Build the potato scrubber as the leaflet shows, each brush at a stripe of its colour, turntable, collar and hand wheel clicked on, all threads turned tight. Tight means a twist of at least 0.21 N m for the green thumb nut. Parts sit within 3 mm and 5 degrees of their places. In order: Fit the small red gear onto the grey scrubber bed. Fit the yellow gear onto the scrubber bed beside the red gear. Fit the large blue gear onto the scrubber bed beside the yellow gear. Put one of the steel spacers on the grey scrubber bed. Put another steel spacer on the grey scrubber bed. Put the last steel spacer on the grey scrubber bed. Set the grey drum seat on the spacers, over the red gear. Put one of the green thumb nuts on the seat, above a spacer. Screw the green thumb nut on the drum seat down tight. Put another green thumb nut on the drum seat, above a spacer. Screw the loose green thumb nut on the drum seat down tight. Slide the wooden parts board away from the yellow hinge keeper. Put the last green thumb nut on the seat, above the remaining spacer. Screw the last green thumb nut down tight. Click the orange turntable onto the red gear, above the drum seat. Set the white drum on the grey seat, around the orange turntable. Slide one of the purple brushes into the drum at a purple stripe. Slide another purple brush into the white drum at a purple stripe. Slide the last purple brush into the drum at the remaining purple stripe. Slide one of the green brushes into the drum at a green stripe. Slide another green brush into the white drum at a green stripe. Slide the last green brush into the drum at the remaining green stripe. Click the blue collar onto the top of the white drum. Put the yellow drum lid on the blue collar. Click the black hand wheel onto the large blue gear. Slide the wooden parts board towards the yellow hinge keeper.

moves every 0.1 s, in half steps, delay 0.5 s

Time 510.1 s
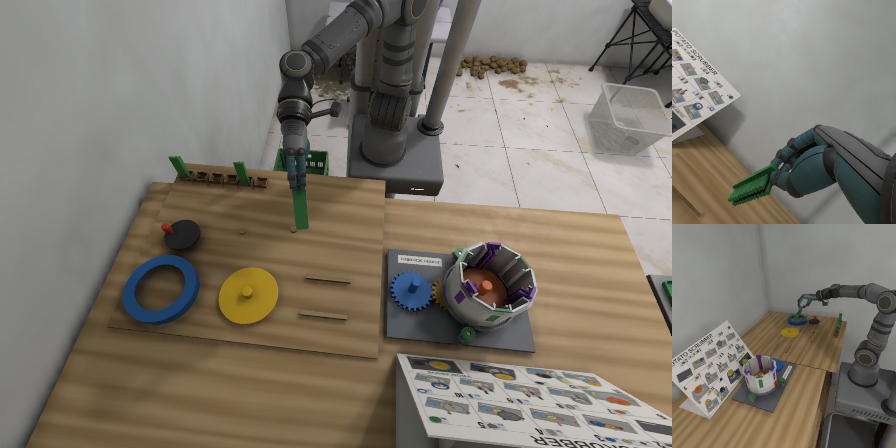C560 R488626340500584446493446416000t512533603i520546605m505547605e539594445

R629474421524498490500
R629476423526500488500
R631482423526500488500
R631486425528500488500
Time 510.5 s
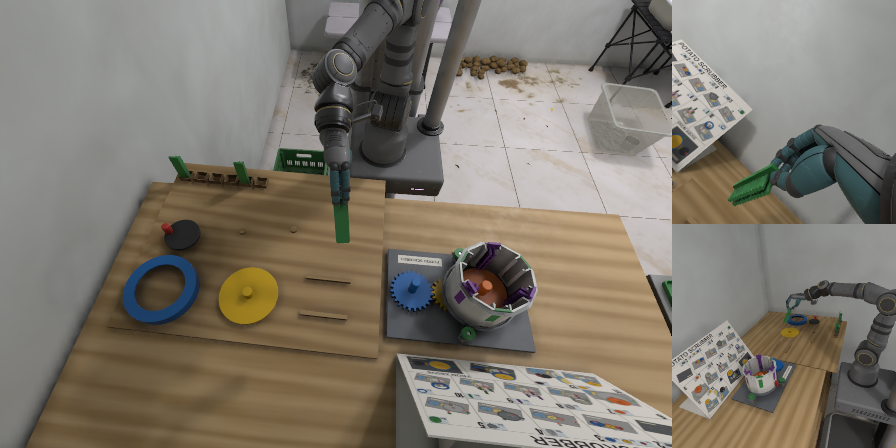C560 R508620328503588454492454412000t512533603i520546605m505547605e541594442

R633492427528500488500
R633496429530500488500
R635504431530502488500
R633516435528502490500
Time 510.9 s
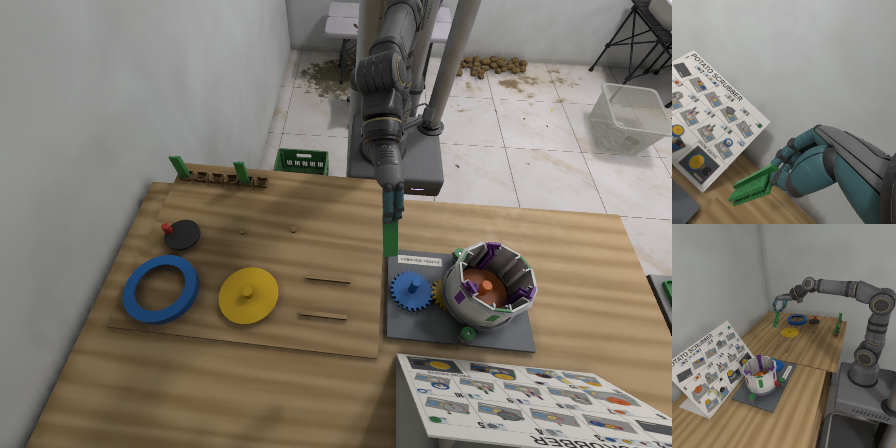C560 R525617318508593464492465407000t512533603i520546605m505547605e541593436

R634532439526502490500
R628548447524500490500i498492496m500492496
R614570459518500492500
R592588469514500494500
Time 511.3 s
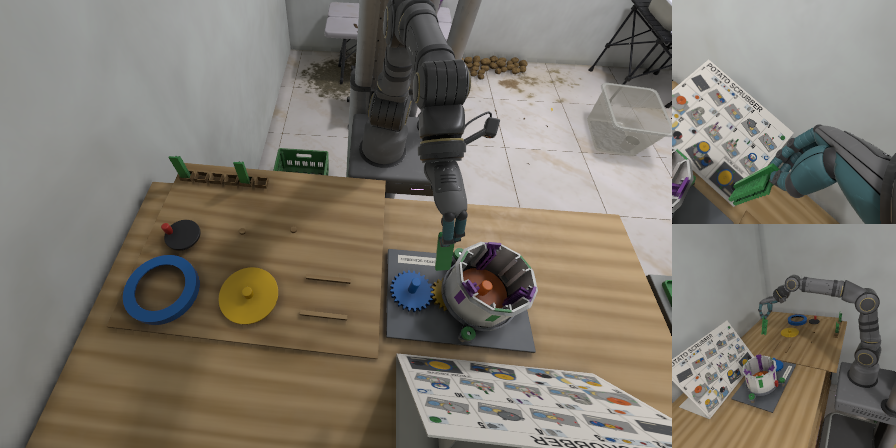C560 R546616308514597479490480402000t512533603i520546605m505547605e538594421

R562590483
R536580492
R516554498
hold
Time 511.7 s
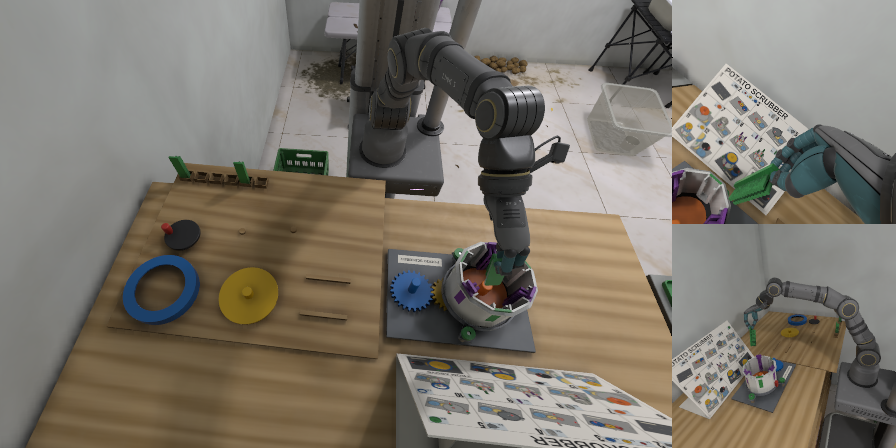C560 R567621299519598493489495401000t512533603i520546604m505547605e540601402

hold
hold
hold
hold
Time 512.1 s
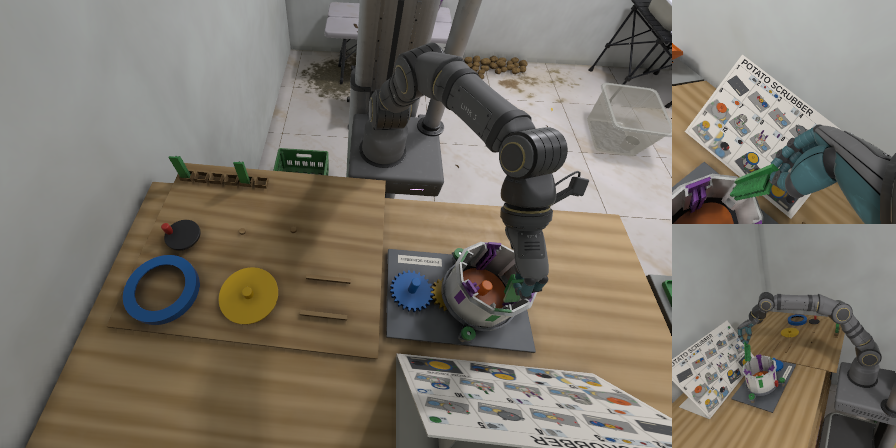C560 R577634296520598498489500401000t512533603i520545604m506547604e544605396

hold
hold
R496500500
hold
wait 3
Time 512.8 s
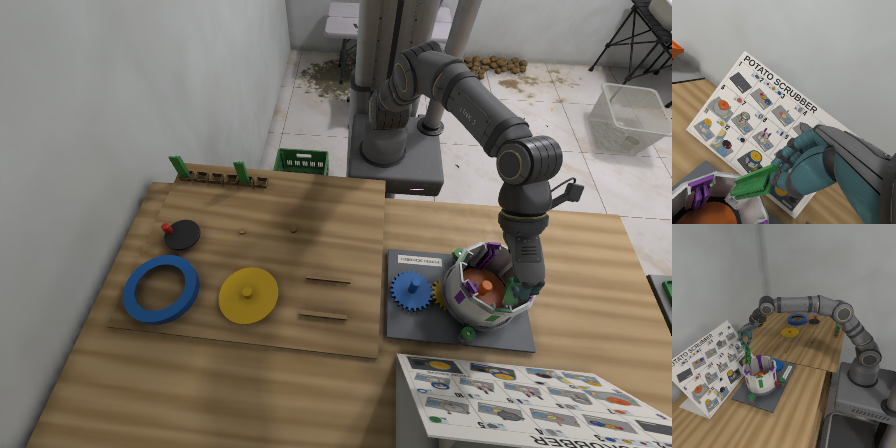C560 R577637296521598498489500401000t512533603i520545604m506547604e544605397

R498498500502500504500
R498498498504498510500
R500502496504498512500
R500506494
R498510496
R496510496
R492508494
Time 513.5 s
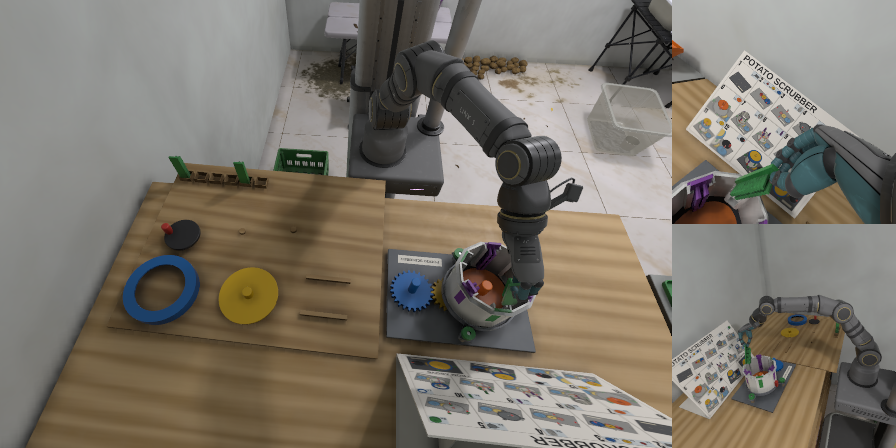C560 R577637296520598498489500401000t512533603i520545604m506547604e543605397

R490504492
R490502490
R490502490
R492504492i498493498
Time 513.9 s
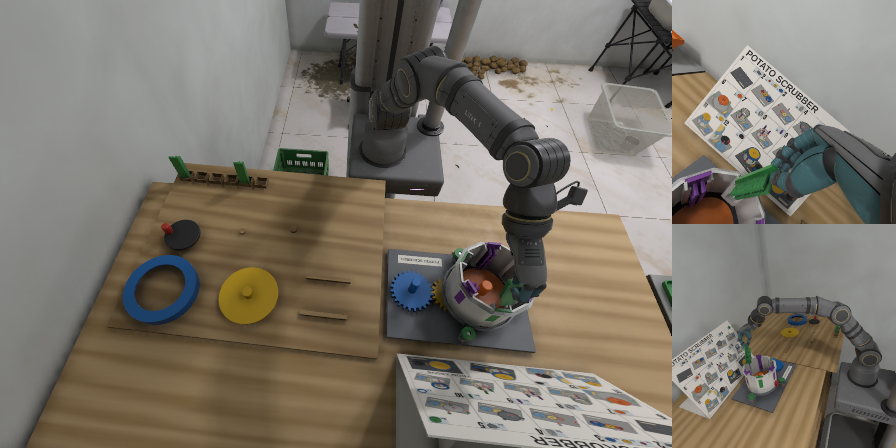C560 R577638295515599500490501401000t512533603i520545604m506547604e545606395

R496506496500500502500
R502508498500500506500
R508508500500502510500
R512508500500502512500
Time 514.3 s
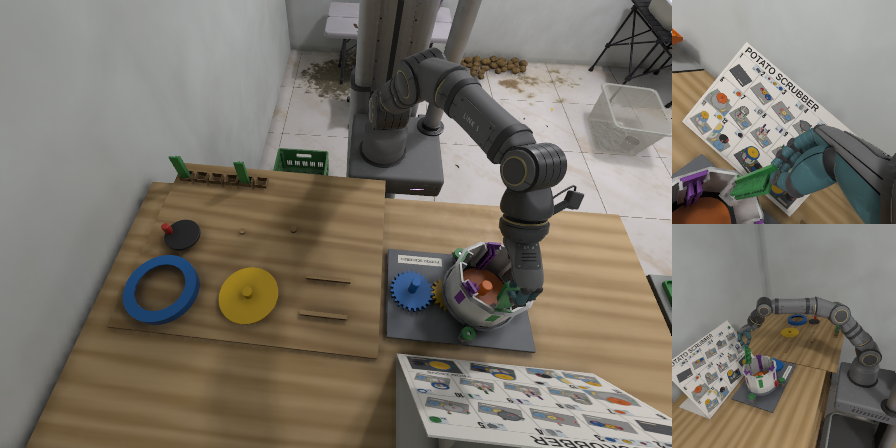C560 R576639294515599500490501401000t512533603i520545604m506547604e544607394

R514508502502502514500
R514508502502502516500
R516512502502502516500
R496500498500500496500
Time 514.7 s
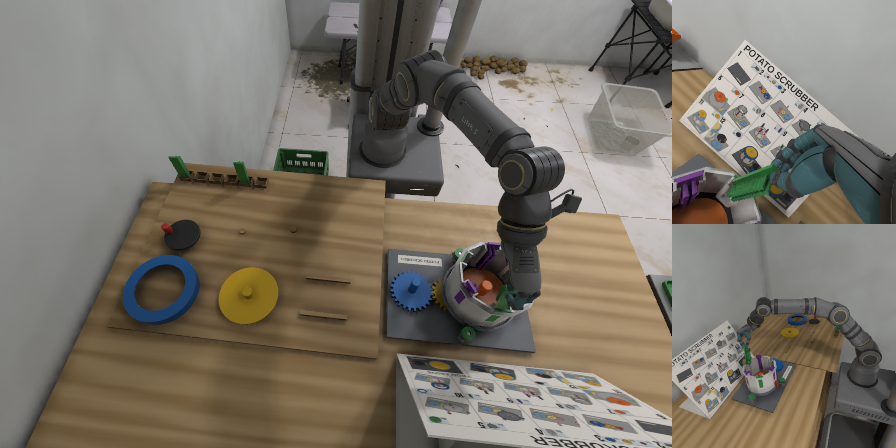C560 R576640294514599500490501401000t512533603i519546605m506547604e545608393

R492500498
hold
hold
hold
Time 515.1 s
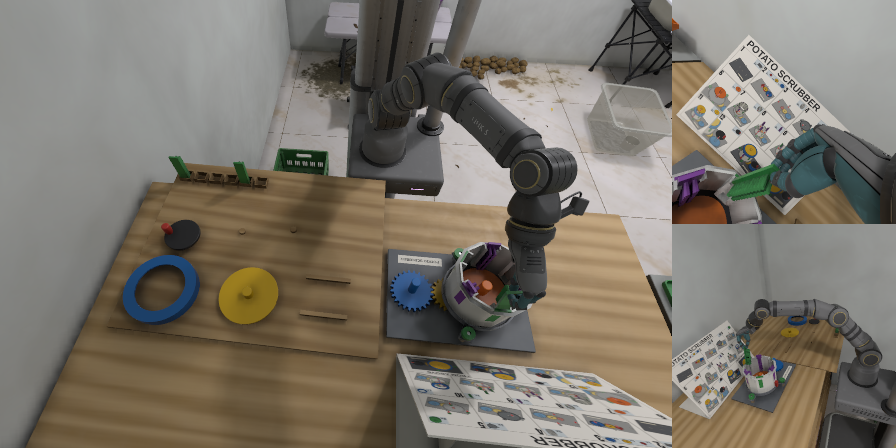C560 R577640294508600500489501401000t512533603i519545605m506547604e547609392

hold
R498498500500498500500
R498498498500492500500
R498498496500486500500
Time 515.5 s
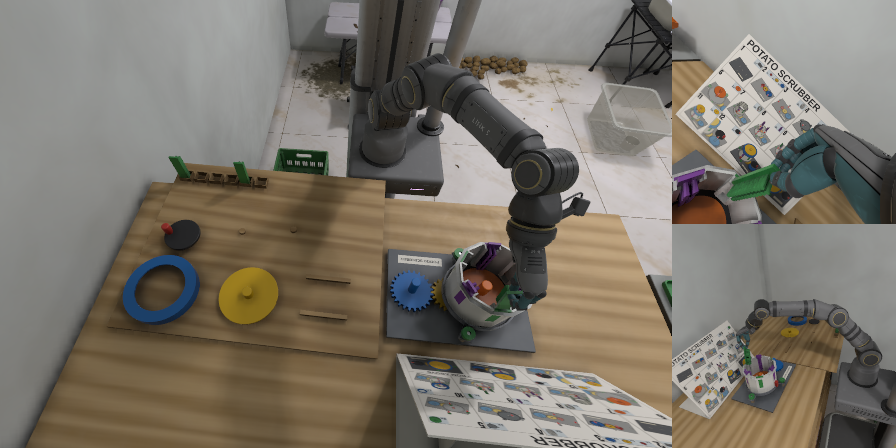C560 R577640294509600500489501401000t512533604i519545605m506546604e547608393

R498500496500484502500
R500504498500488504500
R504506500500494506500
R508508502500502508500
R512510502500506510500
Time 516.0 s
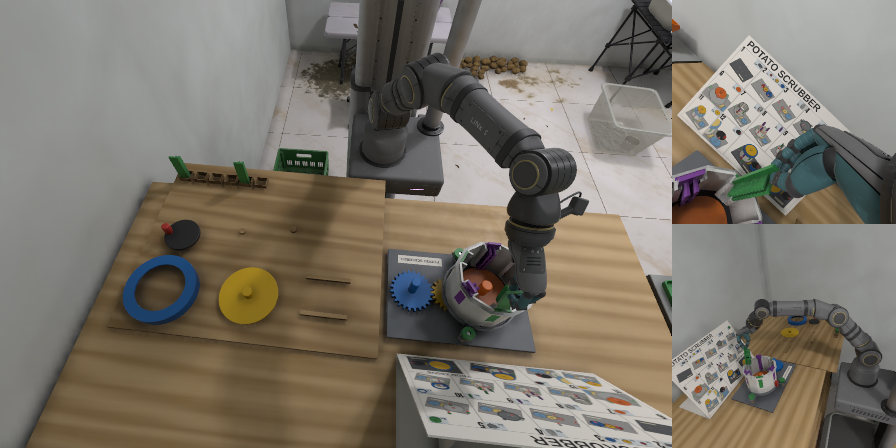C560 R577640294509600500490501401000t512533604i519545605m506546604e547608393

R514512502502510512500
R498500498500500500500
hold
hold
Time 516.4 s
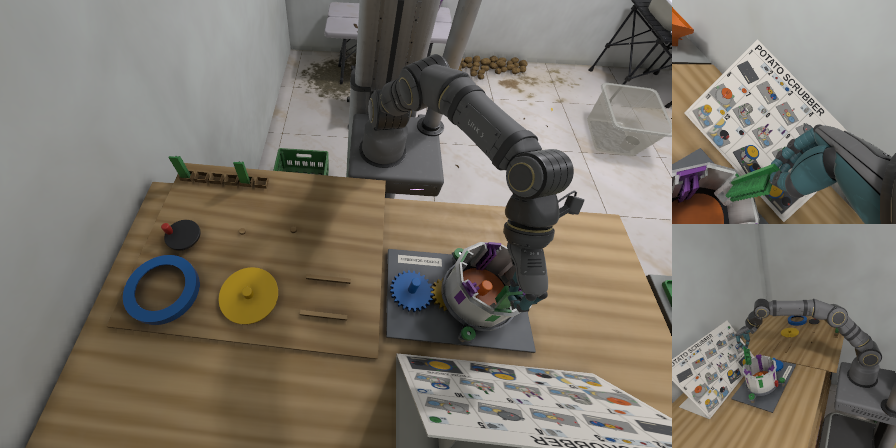C560 R577640293507600500497501400000t512533604i519545605m506546604e546609392

hold
hold
hold
hold
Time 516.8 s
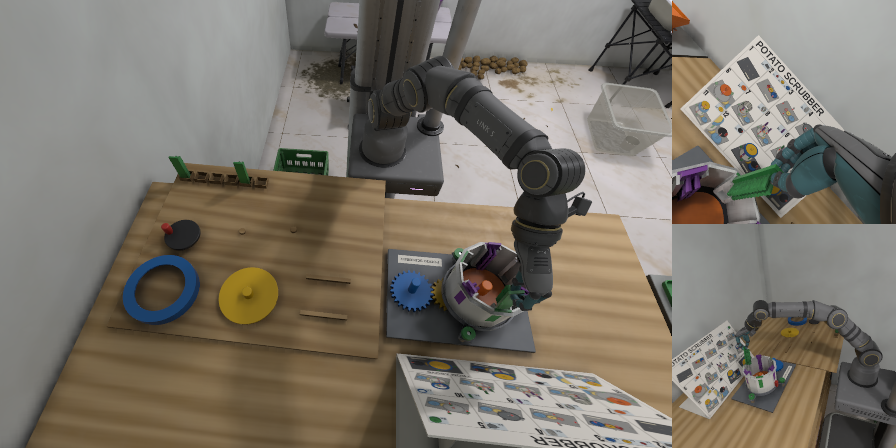C560 R578640294503600500493500400000t510533603i519545605m506546604e548610391

R498498502500504498500
R496498502500512496500t503513495
R494498504500518494500
R494500504500522492500
